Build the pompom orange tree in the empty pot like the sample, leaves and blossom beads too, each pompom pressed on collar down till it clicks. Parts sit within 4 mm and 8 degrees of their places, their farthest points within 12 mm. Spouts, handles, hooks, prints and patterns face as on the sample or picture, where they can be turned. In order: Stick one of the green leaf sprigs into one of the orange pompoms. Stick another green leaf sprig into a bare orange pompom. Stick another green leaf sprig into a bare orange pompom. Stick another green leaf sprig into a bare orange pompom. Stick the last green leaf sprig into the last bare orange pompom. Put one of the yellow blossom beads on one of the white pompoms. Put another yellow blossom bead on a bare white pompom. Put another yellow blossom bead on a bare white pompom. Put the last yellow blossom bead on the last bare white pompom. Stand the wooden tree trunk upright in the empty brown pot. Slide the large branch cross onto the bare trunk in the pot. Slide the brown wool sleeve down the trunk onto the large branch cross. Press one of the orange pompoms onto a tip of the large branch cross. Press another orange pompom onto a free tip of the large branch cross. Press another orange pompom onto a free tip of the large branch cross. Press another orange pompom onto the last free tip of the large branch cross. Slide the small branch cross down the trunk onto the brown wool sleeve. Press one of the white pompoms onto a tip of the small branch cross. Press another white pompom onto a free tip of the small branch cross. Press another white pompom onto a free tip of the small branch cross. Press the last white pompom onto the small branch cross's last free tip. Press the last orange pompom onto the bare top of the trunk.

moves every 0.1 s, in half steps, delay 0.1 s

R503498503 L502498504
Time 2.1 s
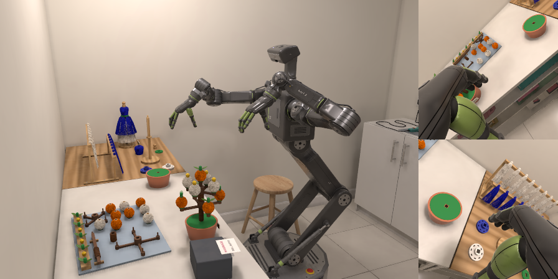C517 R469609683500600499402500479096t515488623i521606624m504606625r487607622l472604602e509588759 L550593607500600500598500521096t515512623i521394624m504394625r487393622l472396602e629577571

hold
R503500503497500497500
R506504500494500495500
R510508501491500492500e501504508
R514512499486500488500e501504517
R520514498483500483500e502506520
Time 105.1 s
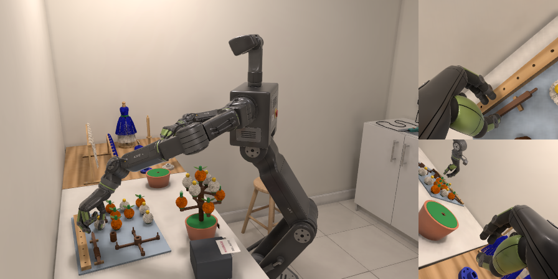C517 R444639696457578455463439430020t515529624i524564626m507565625r490540566l478539560e542608759 L403656519508598483590500543022t515472624i523434626m506435626r490460566l479461560e490577520

R503498503
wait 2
R503498503
hold
L504496501
hold
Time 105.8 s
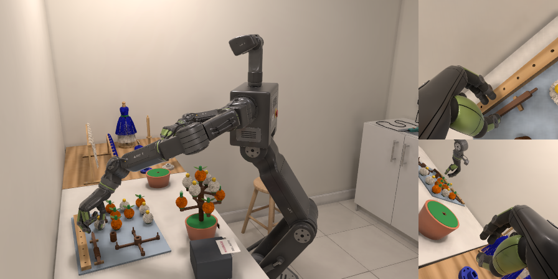C517 R444639697457579455463440429020t515529624i524564626m507565625r490540566l478539560e542608759 L403655519508598483590500543022t515472624i523434626m506435626r490460566l479461560e490577520

hold
L502500501t500498500i500502500m500502500
L503514500t500496499i500503499m500502499
L503532500t500491498i500506498m500504498r500500498l500500498e484502510
L503540497499502502500t500499500i500501500m500501500r499500500l501500500
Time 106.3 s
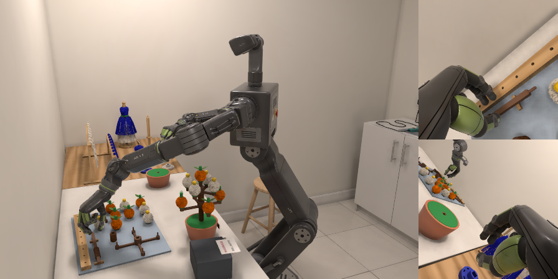C517 R444639697457579455463440429020t515529624i524564626m507565625r490540566l478539560e542608759 L403658518508598483590500543018t515469624i523437625m506436625r490460566l479461560e490577520

L501536498r500500501
L504532498l500500501
R504498501 L503526500
L503514500
L502502501
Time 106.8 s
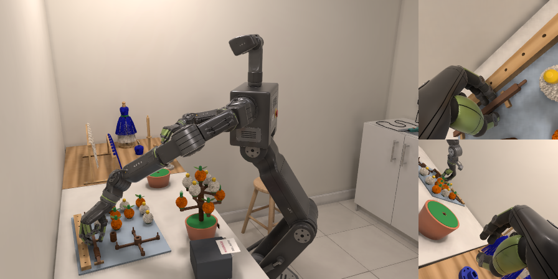C517 R444639697457579455463440429020t515529624i524564626m507565625r490540566l478539560e542608759 L403668518508598483591500542017t515469624i523437626m506437625r490460566l479461560e486579523

hold
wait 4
L504494501
hold
hold
hold
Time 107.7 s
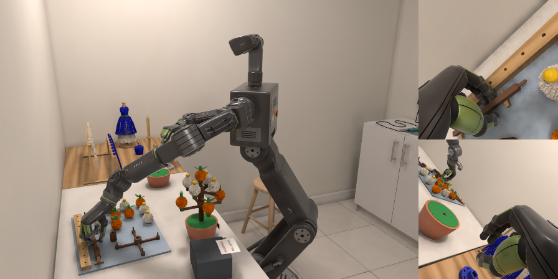C517 R444639697457579455463440429020t515529624i524564626m507565625r490540566l478539560e542608759 L403667518508598483591500542017t515469624i523437626m506437625r490460566l479461560e486580523

L502498501t500495500i500506500m500505500
hold
Lt500495500i500506500m500505500
Lt500496500i500506500m500505500
Lt500501500i500506500m500505500
Lt501488496i499507497m500505497r500500499l500500499
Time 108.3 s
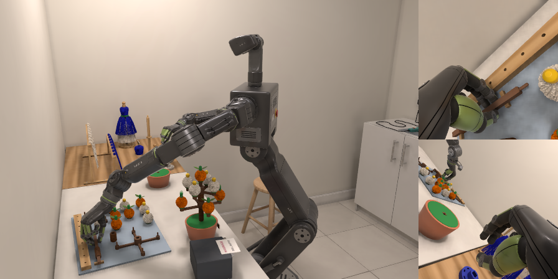C517 R444639697457579455463440429020t515529624i524564626m507565625r490540566l478539560e542608759 L403667518507598483591500542007t515465625i524444626m506442626r490460566l479461560e486580523

Lt503474489i497511494m500510494r500500497l501500497
Lt505464482i496514492m499513491
L500496500i496515492m499514492r500500497
L497496500t504468484i497518492m499515492r500500497l501500497
L497486500i498520491
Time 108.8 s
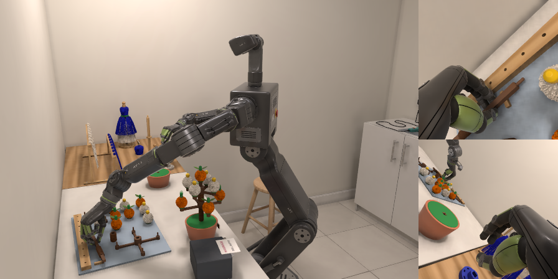C517 R444639697457579455463440429020t515529624i524564626m507565625r490540566l478539560e542608759 L403668518508598483591500542003t516462623i521443625m506444624r491460563l479461557e486580523

L500468500r500500497
L503448500504504498500i496519492r499500497l500500498
L501432498512510495500
L505428510521516491500r500499497l500499498
L512432526525522490500
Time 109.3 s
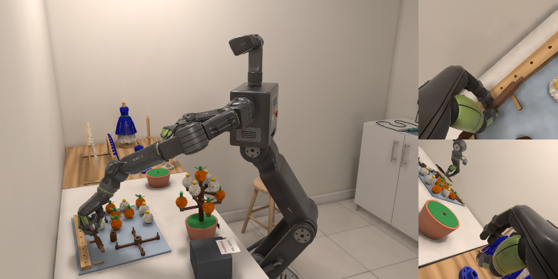C517 R444639697457579455463440429020t515529624i524564626m507565625r490540566l478539560e542608759 L403656518509599489593496538003t516463624i517444625m507445624r490460559l479461553e489577520

L521444549526524488500
L530458570527524486500t502468484i502519491r499499499l500499499
L535466582527524486500
L535470585527524486500
L535472585527524486500t501468484i497516493r500499499l500499499
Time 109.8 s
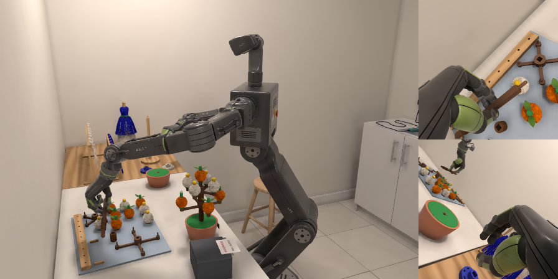C517 R444639697457579455463440429020t515529624i524564626m507565625r490540566l478539560e542608759 L410644535520597510597478513003t516463624i524445625m509444625r490459557l479459551e496574517

L535472585527524486500t503468484i496514494m496517491
L535470585527524486500
L535472585527522486500
L534472587527522486500t506468484m495519489r500499500
L535472585527524486500e484496507
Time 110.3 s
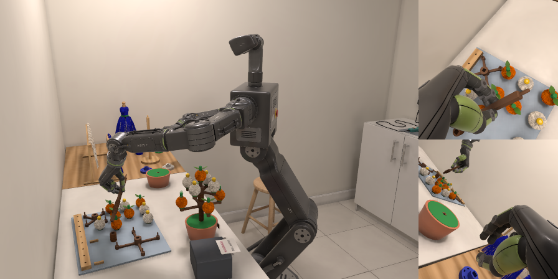C517 R444639697457579455463440429020t515529624i524564626m507565625r490540566l478539560e542608759 L419637558536589527593467485003t514463623i525446625m510443625r490458556l478458551e496574517

L535472585527524486500e479496509
L534472587529522488500t507468484m500516491e477498512
L534472587529522488500e476502513
L534472587527524486500i495516492m503515492e473500516
L535474588527524486500m504513493
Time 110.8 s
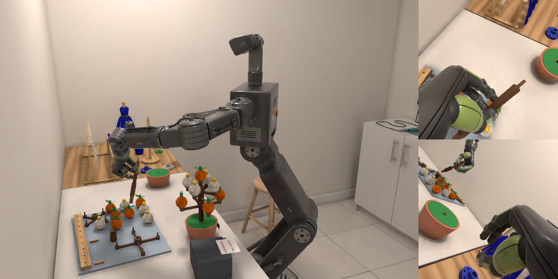C517 R444639697457579455463440429020t515529624i524564626m507565625r490540566l478539560e542608759 L429629581553575538582464456004t515463624i526444626m501444624r490457556l478458551e491573519

L535472588527522486500
L535474588527522486500m498516491
L534474587528522489500
L534474587528524489500
L534476587527524486500e458510537
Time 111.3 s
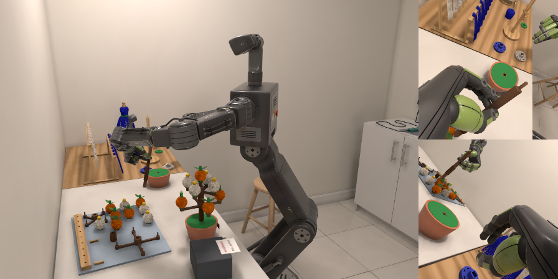C517 R444639697457579455463440429020t515529624i524564626m507565625r490540566l478539560e542608759 L438622605570558542566469431003t516463624i526445625m509444625r490457556l478458551e483575525

L527480589527522486500e454512545
L517488588527522486500e449530556
L506498589527522486500e449558569
L494510590527522486500e450578586
L484520589527522486500e453588607
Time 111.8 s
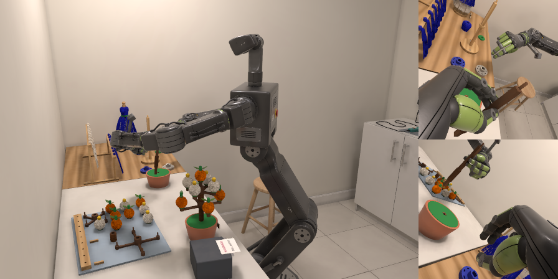C517 R444639697457579455463440429020t515529624i524564626m507565625r490540566l478539560e542608759 L443618628585538537546482413003t516463624i526445625m509444625r490457556l478458551e470583539

L474526589527522486500t506468484i494516493m495517491e459588631
L474528580526520488500e470576640
L481524565520516488500e481552631
L489516543514510493500i497518492m495515491e489526596
L499506517
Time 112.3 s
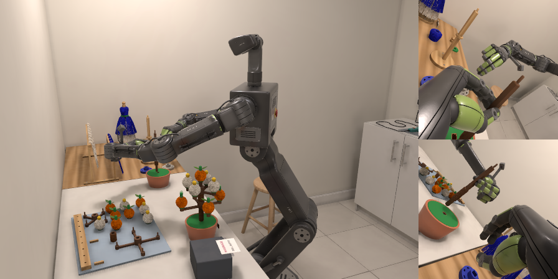C517 R444639697457579455463440429020t515529624i524564626m507565625r490540566l478539560e542608759 L436624649594521526527499404003t519463624i522444625m509446624r490457556l478458551e460603572

L502498501
hold
hold
Lt502467484i499519492m496513493
hold
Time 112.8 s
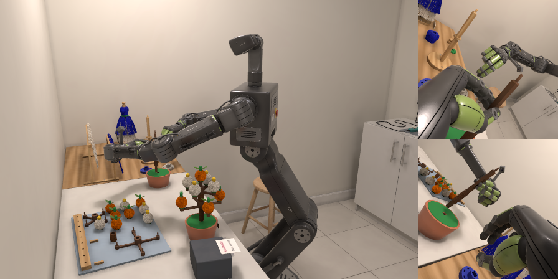C517 R444639697457579455463440429020t515529624i524564626m507565625r490540566l478539560e542608759 L436624650594521526527500404003t519463624i521443626m507446624r490457556l478458551e460604577

L501498498t501468484m498512494
L503498497m503507497
hold
Lt499470485m502508495
Lt499472486i495521490m500512493
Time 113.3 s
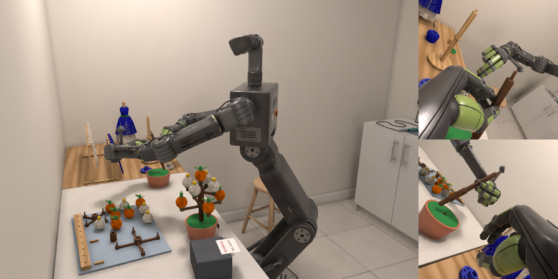C517 R444639697457579455463440429020t515529624i524564626m507565625r490540566l478539560e542608759 L436625650594521526527500404002t519460623i525442626m505445625r490457556l478458551e460604576

hold
L504498495502496504500
L505498494504488511500i497523489e514518468
L506500490506482518500
L506500487507478522500
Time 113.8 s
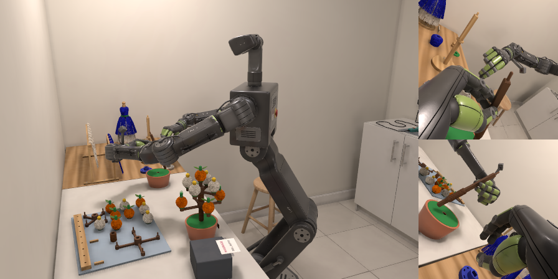C517 R444639697457579455463440429020t515529624i524564626m507565625r490540566l478539560e542608759 L436625650591525532532503405002t516460623i524442626m505444625r490457556l478458551e461605573

L508498488509476523500i494518492m500516491
L506498490507478522500t509474487i493516493
L506500492504482520500
L505500494504486514500i496521491
L503498497503492508500i500513494m496513493
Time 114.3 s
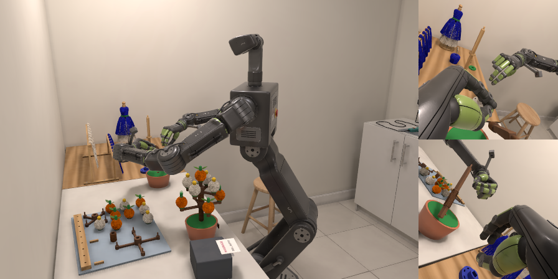C517 R444639697457579455463440429020t515529624i524564626m507565625r490540566l478539560e542608759 L437626648577539550547517413000t511454621i519451623m509447623r490457556l478458551e468609557

hold
L503498500t506476487i497508496m496516492
Lt506476487i496507497
Lm497517491
Lt505481489
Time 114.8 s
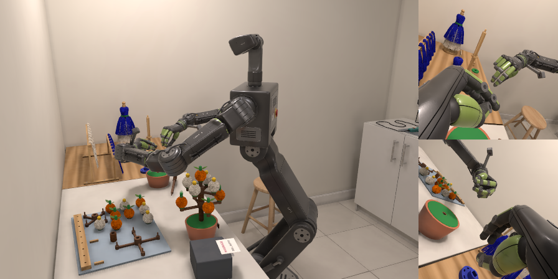C517 R444639697457579455463440429020t515529624i524564626m507565625r490540566l478539560e542608759 L437626648575540552549519415000t515446618i523455622m503450623r490457556l478458551e470609555

Lt504487493m501510495r499499498
Lt501495497i500506498m500506497l500499498
Lt500503500i502501500m501502499r500499498
Lt500511503i503497502m503498502r500499498l500499498
Lt498512503i502496502m501498502r500500501l500501501
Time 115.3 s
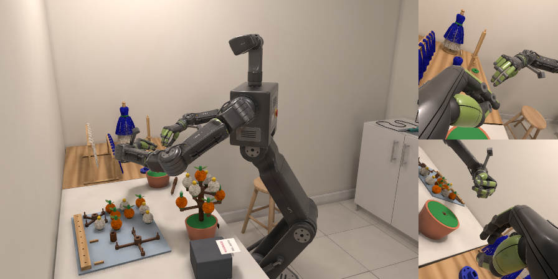C517 R444639697457579455463440429020t515529624i524564626m507565625r490540566l478539560e542608759 L437626648575540552549519415000t516447618i524453624m505450624r490456554l478457549e470609554

L503494500m500498501l500500502
L503478500495494503500t497514503i503493502m500494501r500503502l501501503
L504458498488486505500t496520503i504486503m500487502r500502504l501502505
L514444499479480509500t496525504i503484504m500483503r500503508l501502506
L528440501475478510500r500501509l501502507
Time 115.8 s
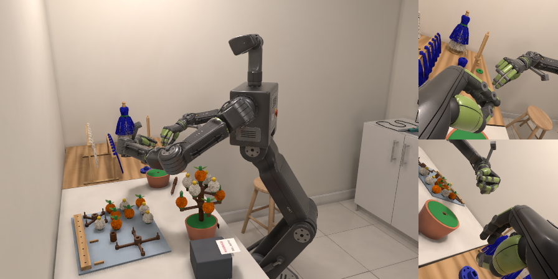C517 R444639697457579455463440429020t515529624i524564626m507565625r490540566l478539560e542608759 L438621648571546554554514417000t514459620i527445627m505443625r490459558l478459553e470606551

L549450505477476512500t499510501i500490501m501493500e512432439
L564462508477474512500t501503501i499492500l501501503e514432446
L572470509475474510500
L570476507475474510500t502500501i498498499r500500501
L561490502475476510500t502499501i498501499m500501500
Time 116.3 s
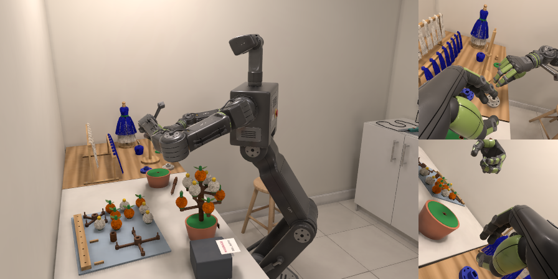C517 R444639697457579455463440429020t515529624i524564626m507565625r490540566l478539560e542608759 L453611649550567555573502431027t513474622i527431628m506433626r490460566l479461559e474586535

L551504499475476510500i498503498
L539520491475474510500t501499501
L527532486477474512500
L516546482477474512500t501500501i499500499
L508558478477474509500
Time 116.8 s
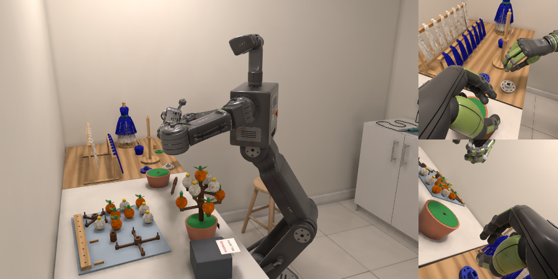C517 R444639697457579455463440429020t515529624i524564626m507565625r490540566l478539560e542608759 L462617647532581549585498448024t514473624i525434626m506434626r490460566l479461559e474582534

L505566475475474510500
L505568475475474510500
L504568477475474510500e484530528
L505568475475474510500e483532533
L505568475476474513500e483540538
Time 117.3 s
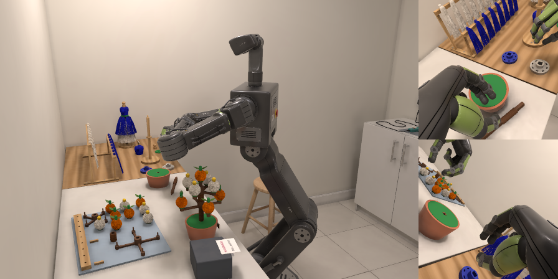C517 R444639697457579455463440429020t515529624i524564626m507565625r490540566l478539560e542608759 L462637639512594533596497473024t515473624i524434625m506434626r490460566l479461559e471591540

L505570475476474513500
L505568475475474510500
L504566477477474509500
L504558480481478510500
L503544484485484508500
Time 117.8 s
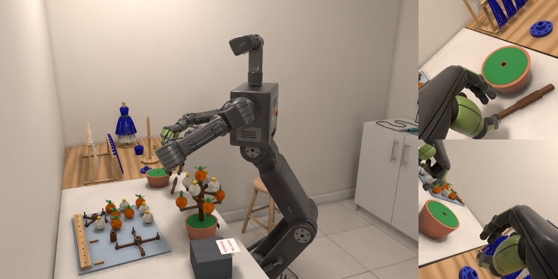C517 R444639697457579455463440429020t515529624i524564626m507565625r490540566l478539560e542608759 L462654633498599516600503495024t515473624i524434625m506434626r490460566l479461559e469602549

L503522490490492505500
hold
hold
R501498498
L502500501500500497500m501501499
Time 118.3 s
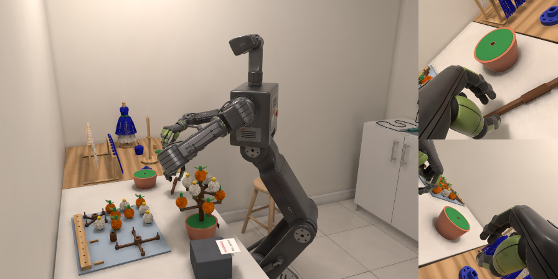C517 R444639697457579455463440429020t515529624i524564626m507565625r490540566l478539560e542608759 L462658631494599510600506500024t515473624i524434625m506434626r490460566l479461559e469607553

L498510512499500492500t501494499i500502500m500504499r500500499e493496515
L493518523499500486500t500497500m500502500r500500501
L492524530497500482500t501493498i500503499m500503499r500500499
L494526529496500480500t500502500i500499500m500499500r500500501
L496526520498500487500t500495499i499503500m500503499r500500499l500500499
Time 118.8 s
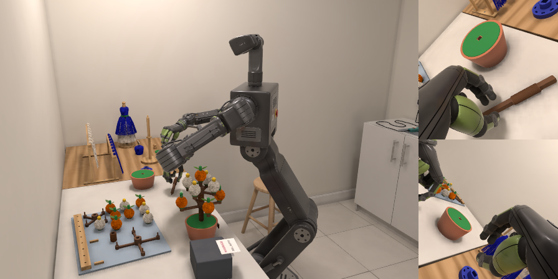C517 R444639697457579455463440429020t515529624i524564626m507565625r490540566l478539560e542608759 L461663636505600508600495500016t516468623i524436625m506437625r490460566l479461559e467607557

L499524510500500494500t501489497i499506499m500506498r500500497l500500497
L502524501t501482494i499510497m500509496
L501522498t499506502i501498501m500497502r500500501l500500501
L501514498m500493503r500500502l500500502
Lt499515504i501493502m500489505
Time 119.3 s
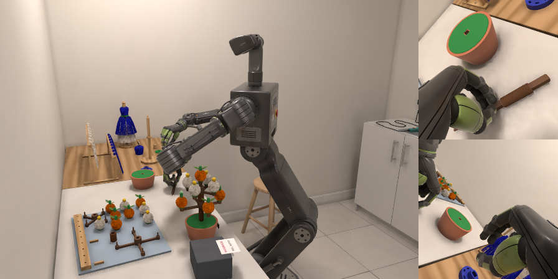C517 R445639697457579455463440429020t515529624i524564626m507565625r490540566l478539560e542608759 L460669639509599507600491500001t516459621i523440624m506446620r490460564l479461558e467609560

Lt500508502m501487506r500500501l500500501
L505510497t500502500m501487506
Lm501495503
Lt500499500m500499501
Lt500498500i500502500m500502500
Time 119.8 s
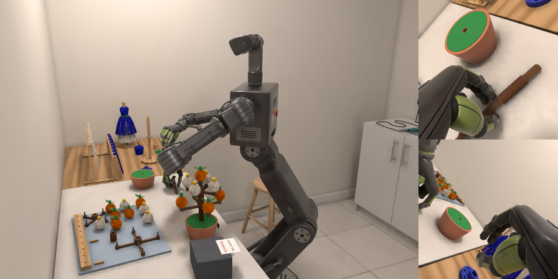C517 R444639697457579455463440429020t515529624i524564626m507565625r490540566l478539560e542608759 L460670639509599507600491500021t515471624i524436625m506435626r490460566l478461559e467610560

L506500500500492500500t501494499i499503499m500502499
L507500501500484500500t501487496i499506498m500506497r500500498l501499498
L508498499500480500500t502481494i499509497m499509497r500500497
L507498498500480500500t501486495i499507498m499507497r500500497l501499497e499508517
L506498500500486500500t501491497r500500497
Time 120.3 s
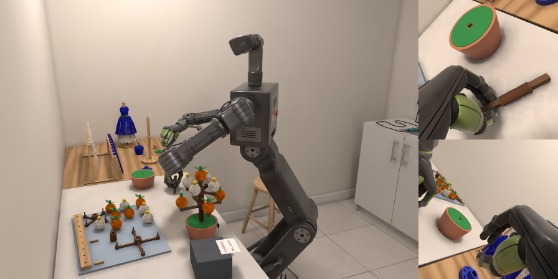C517 R444639697457579455463440429020t515529624i524564626m507565625r490540566l478539560e542608759 L461670639508599508599491511006t516461622i523440624m506440624r490460564l479460558e468612563

Lt501493498i499505499m500504499r500500497l500500498
Lt500496499i500504499m500502500r500500497l500500498
Lt500498500i500502500m500501500r500500497l500500498
Lt500498500r500499497l500499498
Lt501491497i499505498m500504498l500499498
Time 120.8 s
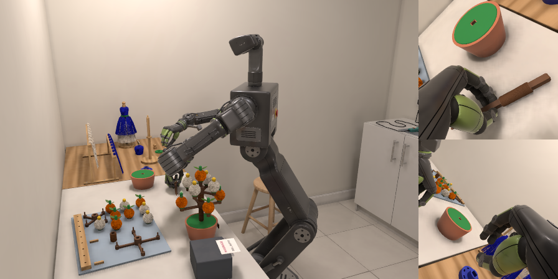C517 R444639697457579455463440429020t515529624i524564626m507565625r490540566l478539560e542608759 L462670639508599508598491516007t515462623i523441625m506440624r490460560l479460554e467613564

Lt502485494i499507497m500506497l500499498
L503498500r500499498l500499498
Lt502485494i499509497m500508497
L504494498
L503488500r499499499
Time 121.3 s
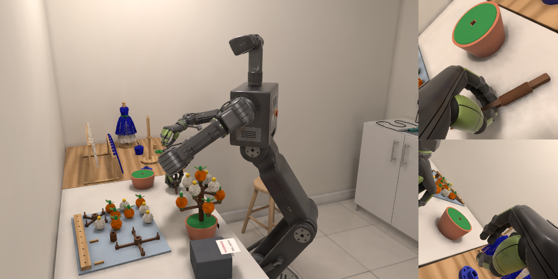C517 R444639697457579455463440429020t515529624i524564626m507565625r490540566l478539560e542608759 L462670639508599508598491515005t516461623i524442624m506441624r490459557l478458551e467613565

L501480498
L501472498
L503468500493506505500
L502466501488512511500
L502464504481516516500
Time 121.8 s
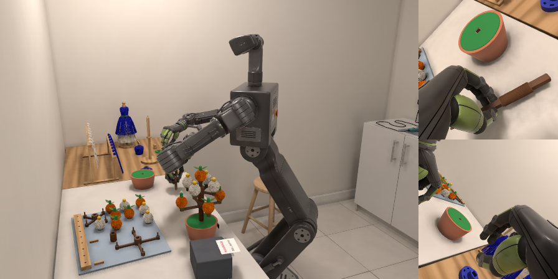C517 R444639697457579455463440429020t515529624i524564626m507565625r490540566l478539560e542608759 L462664639506600505599494513005t516461623i524442624m506441624r490458556l478458551e466611565

L502464504477520517500
L496466505476522519500e478474539
L490468505476522519500
L485472505476520519500
L482474503476520519500
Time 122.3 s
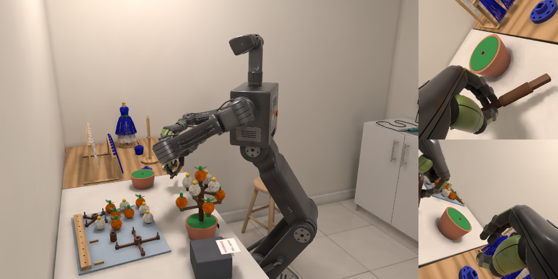C517 R444639697457579455463440429020t515529624i524564626m507565625r490540566l478539560e542608759 L460655640488598485599511493005t516461623i524442624m506441624r490458556l478458551e461606575

L479474503476522519500
L480476502477522517500
L487484500487514512500
L496494499
hold
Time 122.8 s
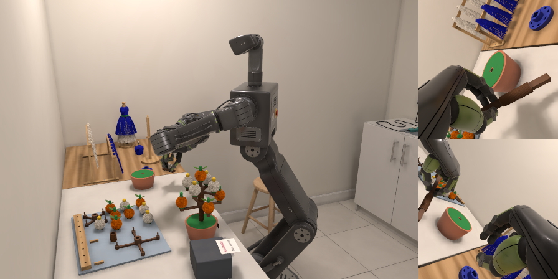C517 R444639697457579455463440429020t515529624i524564626m507565625r490540566l478539560e542608759 L454650640470591471594523475005t516461623i524442624m506441624r490458556l478458551e458600581

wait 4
L503500497
hold
hold
hold
R493498496 L497492497495506503500
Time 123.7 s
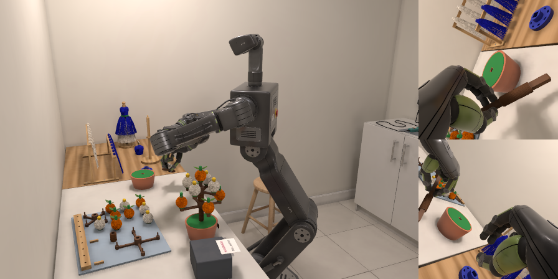C517 R444639697457579455463440429020t515529624i524564626m507565625r490540566l478539560e542608759 L454650640471591471594523475005t516461623i524442624m506441624r490458556l478458551e458600581

R484498494500502500500 L493488499492512506500
R477498491498502499500 L492486501491516508500
R469498490498504499500 L492484501489516509500e492476506
R466498487 L487478502485520514500e488466508
R465496489497502500500 L483472504483526517500
